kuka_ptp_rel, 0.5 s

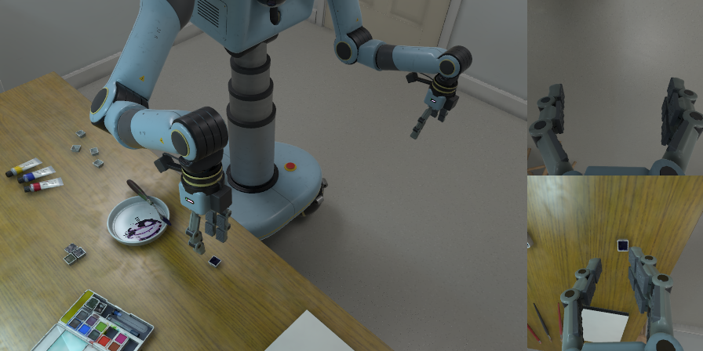R joints 33 54 92 49 -113 -11, 475 -557 825, 6 -9 -99, -17 98 -10, 34. L joints 27 0 90 0 -115 0, 485 241 629, -8 0 -100, 0 100 0, 104. Torso joints 292. Camera 903 -845 1505, -50 50 -71, 70 71 0

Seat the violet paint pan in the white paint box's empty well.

R: PTP_REL {A1 -0.16, A2 -0.06, A3 -0.18, A4 -0.11, A5 0.29, A6 -0.13}
L: PTP_REL {A1 -0.32, A2 -0.03, A3 -0.38, A4 -0.03, A5 0.72, A6 0.00}
